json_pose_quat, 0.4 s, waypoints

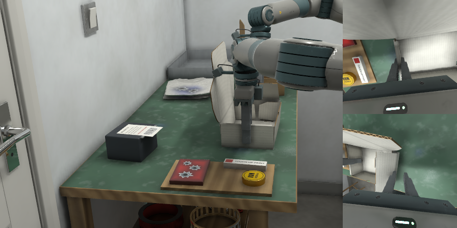R 598 -197 88, 2 32 -95, -6 -95 -32, 27. L 615 73 31, 1 1 -100, -6 -100 -1, 9. Base. Camera 499 1318 543, 25 -91 -32, -97 -24 -7
{"right": {"position": [0.598, -0.197, 0.088], "rotation": [0.161, -0.987, 0.031, -0.003], "gripper": 0.027}, "left": {"position": [0.615, 0.073, 0.031], "rotation": [0.003, -1.000, 0.030, -0.002], "gripper": 0.009}, "base": [0.000, 0.000, 0.000]}

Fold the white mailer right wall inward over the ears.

{"right": {"position": [0.601, -0.162, 0.080], "rotation": [0.176, -0.984, 0.032, -0.005], "gripper": 0.056}, "left": {"position": [0.615, 0.072, 0.024], "rotation": [0.001, -1.000, 0.030, 0.002], "gripper": 0.000}}
